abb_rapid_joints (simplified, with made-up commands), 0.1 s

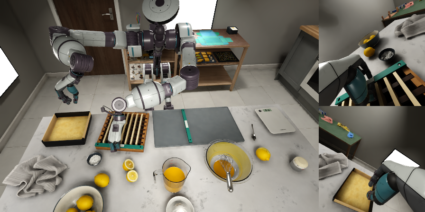R joints 158 67 -120 104 75 -115 123, 650 -538 259, 1 0 -100, -11 -99 0, 15, tips 22 40 153, 30 75 154, 6 76 155. L joints 115 -5 -95 70 -131 72 -104, 817 -317 29, 6 1 -100, -99 14 -6, 5, tips 26 -39 133, 27 -74 135, 9 -55 79. Torso joints 423. Base. Camera 1414 -140 913, -71 8 -70, 10 99 0
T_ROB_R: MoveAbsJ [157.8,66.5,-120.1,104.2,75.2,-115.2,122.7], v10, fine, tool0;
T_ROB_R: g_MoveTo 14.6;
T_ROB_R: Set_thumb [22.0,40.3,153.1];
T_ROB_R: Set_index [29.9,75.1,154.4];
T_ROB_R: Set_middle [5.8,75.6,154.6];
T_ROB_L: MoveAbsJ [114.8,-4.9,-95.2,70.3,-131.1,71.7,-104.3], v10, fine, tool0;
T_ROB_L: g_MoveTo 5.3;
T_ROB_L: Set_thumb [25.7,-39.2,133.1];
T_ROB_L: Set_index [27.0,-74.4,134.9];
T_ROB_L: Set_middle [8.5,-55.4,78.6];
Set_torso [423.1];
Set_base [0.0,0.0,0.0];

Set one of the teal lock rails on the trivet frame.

T_ROB_R: Set_thumb [21.9,40.4,153.1];
T_ROB_R: Set_index [29.9,75.2,154.3];
T_ROB_R: Set_middle [5.9,75.0,154.5];
T_ROB_L: MoveAbsJ [114.8,-4.9,-95.3,70.4,-131.2,71.7,-104.3], v10, fine, tool0;
T_ROB_L: g_MoveTo 0.0;
T_ROB_L: Set_thumb [26.3,-46.6,130.7];
T_ROB_L: Set_index [28.6,-65.7,130.4];
T_ROB_L: Set_middle [8.5,-55.1,78.9];
Set_base [0.1,0.1,0.0];
